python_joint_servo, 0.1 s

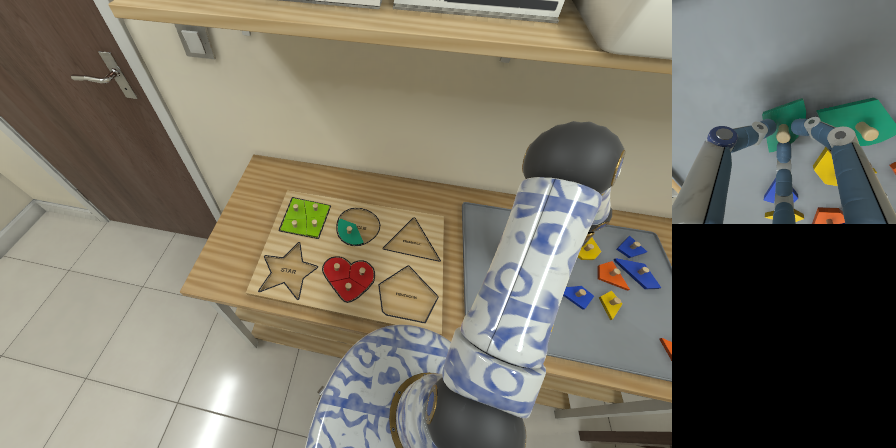R joints 8 50 -32 100 38 42 -19, 463 -254 792, -1 0 -100, 74 -67 -1, 21, tips 0 -19 146, 16 9 146, -16 9 146. Torso joints 513. Base. Camera 11 165 1526, 56 11 -82, 20 -98 0
arm.servo_j([0.146, 0.867, -0.563, 1.754, 0.656, 0.725, -0.328])
arm.gripper.move(0.021)
arm.move_thumb(0.000, -0.019, 0.146)
arm.move_index(0.016, 0.009, 0.146)
arm.move_middle(-0.016, 0.009, 0.146)
torso.move(0.513)
base.move(0.000, 0.000, 0.000)

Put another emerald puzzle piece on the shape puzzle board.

arm.servo_j([0.149, 0.870, -0.557, 1.758, 0.660, 0.715, -0.333])
arm.gripper.move(0.014)
arm.move_thumb(0.000, -0.015, 0.147)
arm.move_index(0.013, 0.008, 0.146)
arm.move_middle(-0.013, 0.008, 0.146)
